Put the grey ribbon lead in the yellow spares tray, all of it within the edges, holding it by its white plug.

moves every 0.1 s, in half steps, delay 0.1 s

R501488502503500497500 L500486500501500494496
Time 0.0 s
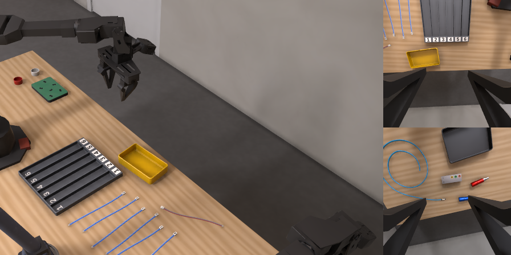C542 R579713368499600499438500578066 L464703506498600500438499579066

L516498482501512494500
L537516454499530493492
L560538419499552493500
L578552391499570493493
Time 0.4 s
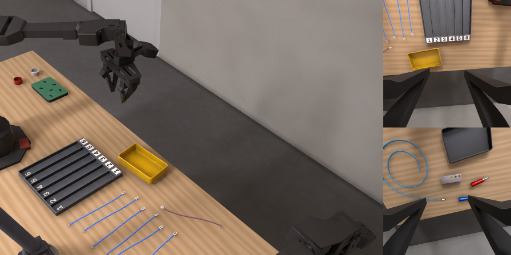C542 R579713368498600499438500578066 L466706503498600500445499583055

L589560376499580493500
L594566369499584493494
L596568368498586491500
L597570367498584491495
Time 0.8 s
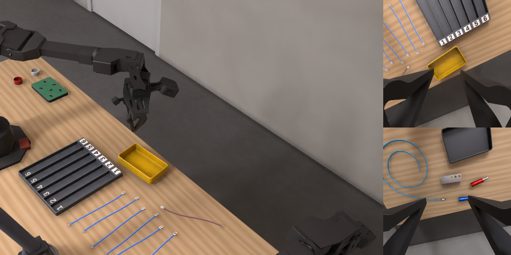C542 R579713368498600499438500578066 L479718485499600500486500599042

L593572371498580491500
L588572377499572493500
L578570391499560493500
L568566407498544494500
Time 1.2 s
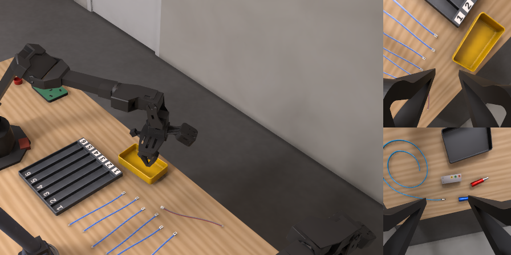C542 R579713368498600499438500578066 L493733465500600500530500596037

L553560427498528494500
L545556444496514493497
L536550459
L530542467498502491500
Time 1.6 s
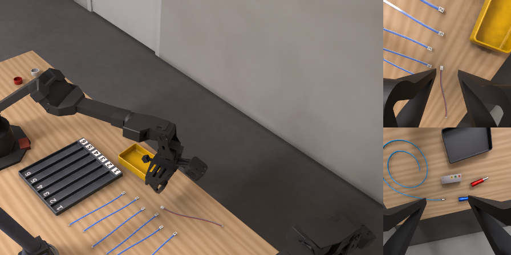C542 R579713368498600499438500578066 L500746455500600500544500590034

L524524475
L517506480
hold
hold
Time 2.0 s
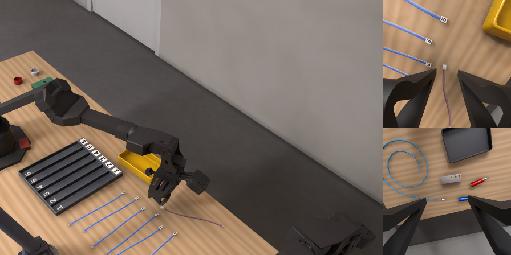C542 R579713368498600499438500578066 L502754452500600500544500590034

hold
L509478492496500493495
L505488491496504495500
L499500490496508495493
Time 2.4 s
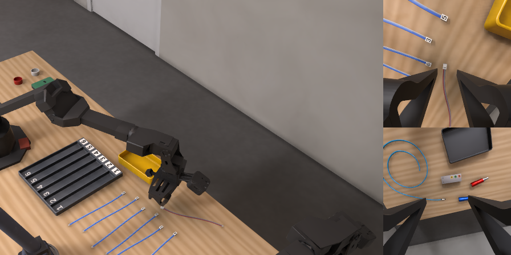C542 R579713368498600499438500578066 L503754452501600500544500590029

L494510490496510498500
L494514490496510498497
L498508488
L499506490
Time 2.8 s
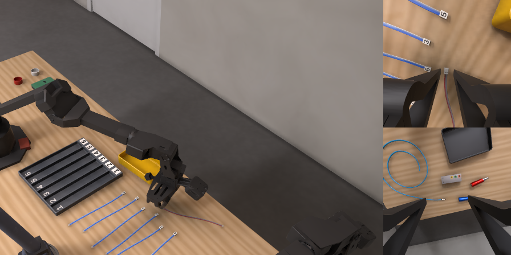C542 R579713368498600499438500578066 L502759451500600499548501588020

L501504492
L502502493
L502502493497502497480
hold
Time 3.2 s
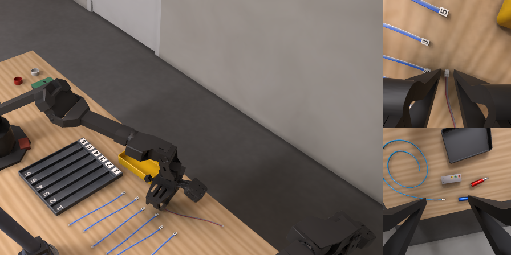C542 R579713368498600499438500578066 L502760452501600498548501588016

hold
hold
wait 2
L498454494495504491500
L496408508492504484500
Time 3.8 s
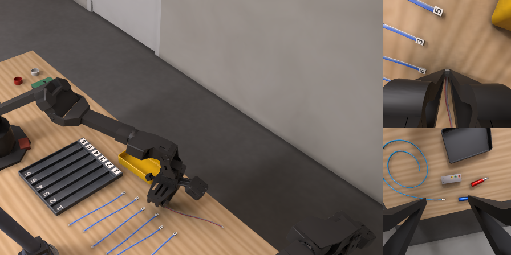C542 R579713368498600499438500578066 L502760453501600498548501588006

L490360522488504476500
L491316536484502469500
L486304546484502469500
L478312552487504472500
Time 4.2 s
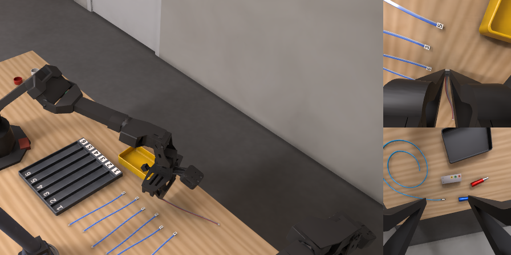C542 R579713368498600499438500578066 L500749454507600494550501586006

L464332556490506479500
L452350564493510485500
L433368588497512490500
L419386615498516491500
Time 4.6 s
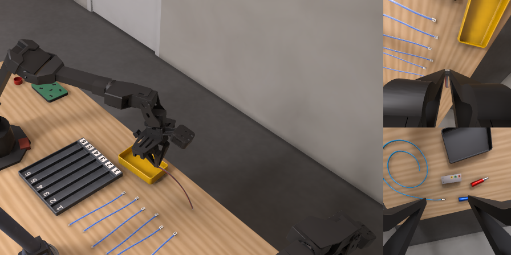C542 R579713368498600499438500578066 L495726462516598489553501585006

L413408627499516493500
L415434629499516493500
L417460619502516499500
L419476606504516502500
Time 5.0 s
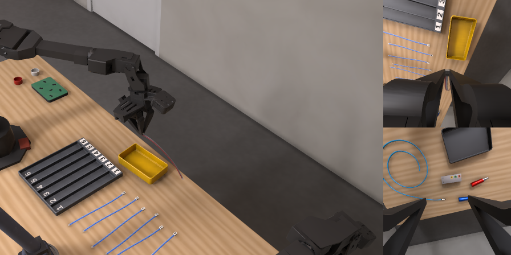C542 R579713368498600499438500578066 L483714481516598487562500579006

L423484598508514504500
L429488590509512505500
L442488577510510502500
L455488561508508504500
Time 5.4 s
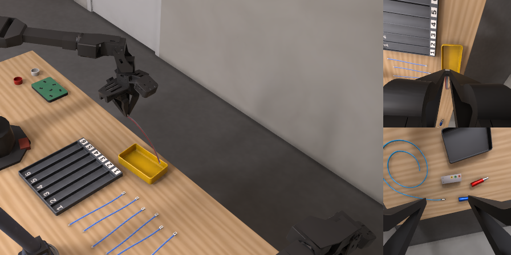C542 R579713368498600499438500578066 L471714497511599490568500573006

L470486538
L483484520
hold
hold
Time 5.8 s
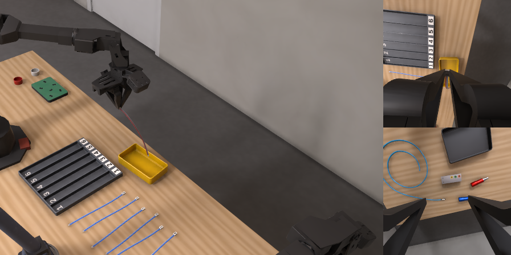C542 R579713368498600499438500578066 L465715504507599492571501571006

hold
hold
hold
hold
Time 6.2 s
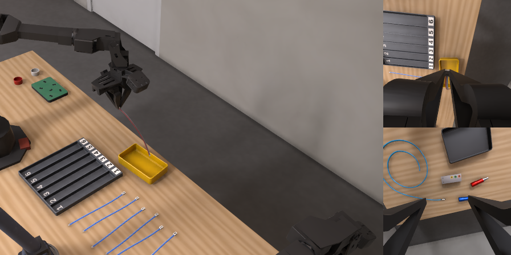C542 R579713368498600499438500578066 L465715504507599492571501571006

hold
L517500499505498496500
L535520495507494499500
L552542490510486502500
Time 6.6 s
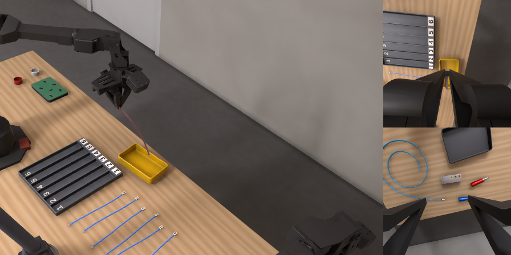C542 R579713368498600499438500578066 L465715505507600493571500571006

L559552487511480504500
L554556489511480504500
L543558495509488505500
L526564499512524508500
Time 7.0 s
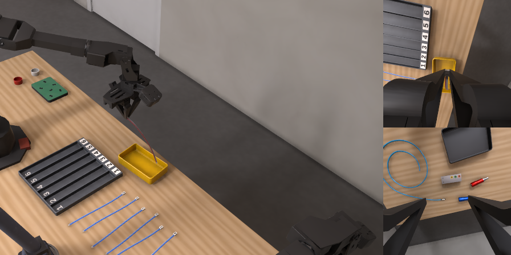C542 R579713368498600499438500578066 L472725504502600499563500577006

L513566503516564513500
L506564501519590513500
L505560496520596512500
L506556492516586507500
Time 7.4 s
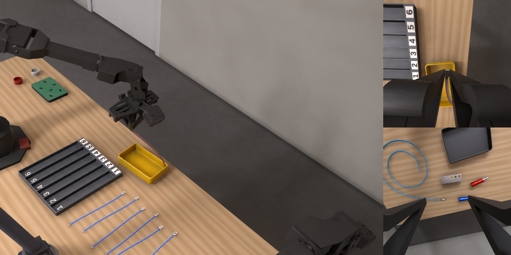C542 R579713368498600499438500578066 L474737504495600507580500559006

L509550489513574503500
L510546487507556499500
L509546482504536499500
L508546478502510499500
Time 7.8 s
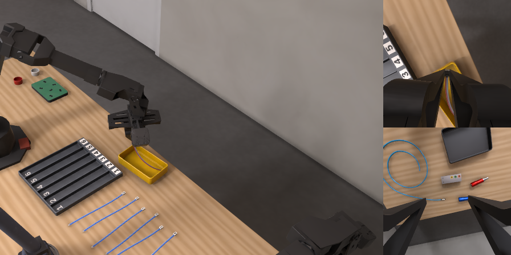C542 R579713368498600499438500578066 L475746503496599516598501520006

L506544476500486497500
L505534475499460496500
L507522474499442496500
L505512475499434496500
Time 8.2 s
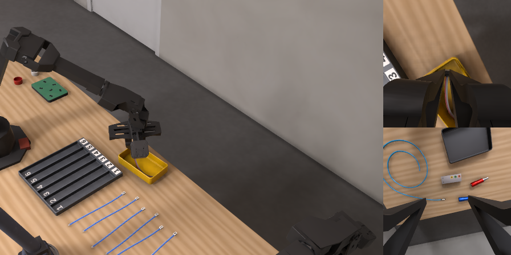C542 R579713368498600499438500578066 L476754500496599517597500523006

L508504478499436496500
L510496484499454496500
L509492489
hold
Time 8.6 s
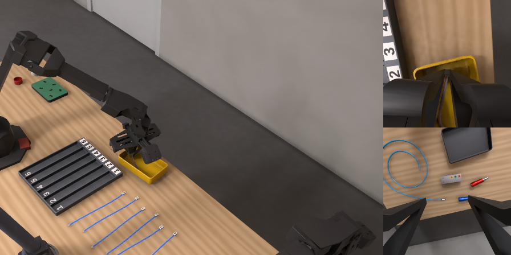C542 R579713368498600499438500578066 L474758498490598514583500555006

hold
L513486494499498493522
hold
hold
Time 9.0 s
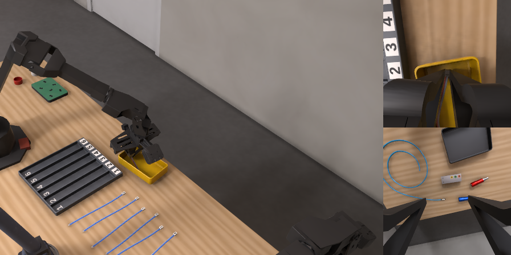C542 R579713368498600499438500578066 L474758497489598514581501558007

hold
L510486497499500496500
hold
L510484497
L512478495
L515470496499502493500
